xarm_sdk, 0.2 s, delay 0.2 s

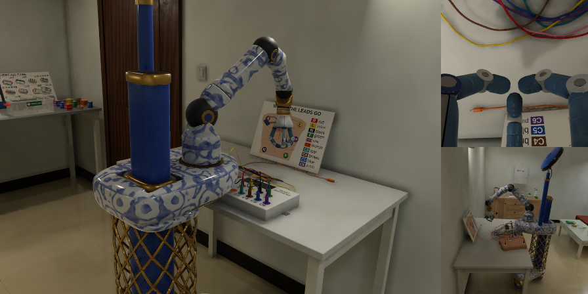R 536 -19 144, -13 -13 -98, 71 68 -18, 11, tips 0 -14 132, 12 7 133, -12 7 133. Base. Camera -843 -946 614, 70 66 -28, 69 -72 3
arm.set_servo_cartesian([535.5, -19.2, 143.7, -169.5, 0.0, 133.6])
arm.set_gripper_position(69)
arm.move_thumb(0.0, -13.9, 132.3)
arm.move_index(11.7, 6.6, 132.7)
arm.move_middle(-11.9, 7.0, 132.6)
base.move(0.0, 0.0, 0.0)

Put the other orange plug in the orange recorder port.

arm.set_servo_cartesian([595.2, -86.1, 143.5, -166.8, 0.3, 152.0])
arm.move_thumb(0.0, -13.9, 132.0)
arm.move_index(11.7, 6.5, 132.4)
arm.move_middle(-11.9, 6.9, 132.1)
base.move(0.0, -0.1, 0.0)
